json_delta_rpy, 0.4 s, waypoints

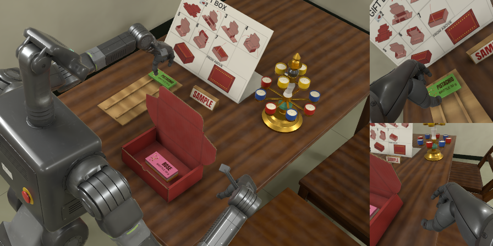R 465 -234 72, -7 59 -81, 100 5 -5, 38, tips 16 10 124, 15 84 125, 7 44 74, -10 41 66, -22 39 60. L 685 334 70, -1 0 -100, -100 -8 1, 38, tips 15 -10 124, 15 -83 125, 6 -44 74, -10 -41 66, -21 -39 60. Base. Camera -399 -896 1468, 49 49 -72, 74 -67 5

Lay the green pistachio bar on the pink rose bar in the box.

{"right": {"position": {"x": -0.8, "y": 0.0, "z": 0.4}, "rotation": {"roll": 0.0, "pitch": -0.1, "yaw": 0.0}, "thumb": {"thumb_x": 0.0, "thumb_y": 0.1, "thumb_z": 0.0}, "index": {"index_x": 0.0, "index_y": -0.1, "index_z": 0.0}, "middle": {"middle_x": 0.0, "middle_y": 0.0, "middle_z": 0.1}, "ring": {"ring_x": 0.0, "ring_y": 0.0, "ring_z": 0.1}, "little": {"little_x": 0.1, "little_y": 0.0, "little_z": 0.0}}, "left": {"position": {"x": -4.2, "y": -3.1, "z": -45.4}, "rotation": {"roll": 0.5, "pitch": -0.4, "yaw": 1.0}, "thumb": {"thumb_x": 0.2, "thumb_y": 0.1, "thumb_z": 0.0}, "index": {"index_x": 0.0, "index_y": -0.1, "index_z": 0.0}, "middle": {"middle_x": 0.0, "middle_y": 0.0, "middle_z": 0.1}, "little": {"little_x": 0.2, "little_y": 0.1, "little_z": 0.0}}, "base": {"forward": 0.0, "left": -0.1, "turn_left": 0.0}}
